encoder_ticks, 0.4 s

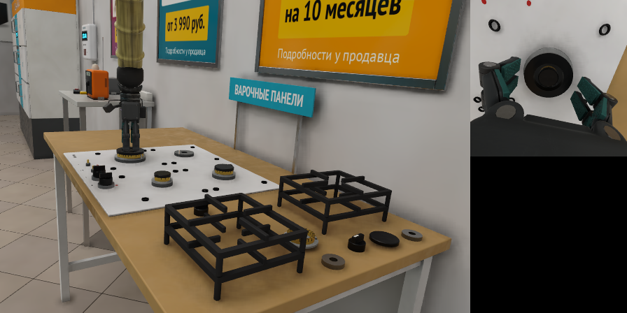R joints 128 3 29 111 -50 -32 87, 654 -4 56, 0 0 -100, 42 91 0, 100. Torso joints 656. Base. Camera 69 -1113 344, 68 70 -24, 73 -68 7
3510,2084,2373,3308,1481,1687,3033,100,656,0,0,2048

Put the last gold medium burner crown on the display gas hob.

3563,2124,2411,3319,1508,1617,3010,100,657,0,0,2048
